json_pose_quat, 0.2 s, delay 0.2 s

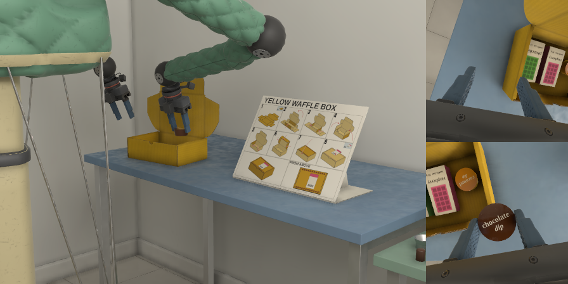R 537 268 142, 28 11 -95, 40 -92 1, 52. L 442 591 152, 35 -3 -94, 40 -90 18, 64. Base. Camera -364 -1690 509, 46 87 -19, 88 -47 -1
{"right": {"position": [0.537, 0.268, 0.142], "rotation": [0.028, -0.967, -0.203, -0.151], "gripper": 0.052}, "left": {"position": [0.442, 0.591, 0.152], "rotation": [0.054, 0.960, 0.215, 0.170], "gripper": 0.064}, "base": [0.000, 0.000, 0.000]}

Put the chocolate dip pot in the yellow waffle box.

{"right": {"position": [0.543, 0.336, 0.097], "rotation": [0.028, -0.967, -0.203, -0.153], "gripper": 0.050}, "left": {"rotation": [0.053, 0.960, 0.215, 0.170]}}
